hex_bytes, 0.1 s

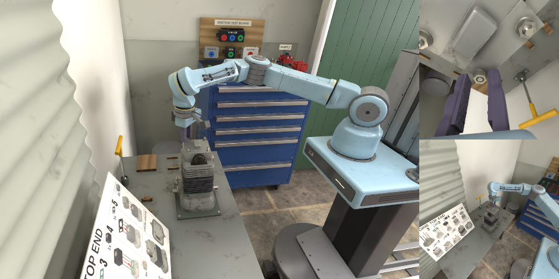R -65 436 739, 0 100 0, -47 0 -88, 22. Camera 691, 2 51 86, 100 -5 0

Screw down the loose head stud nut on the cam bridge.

81E7FD7FE7FF80155EB1B
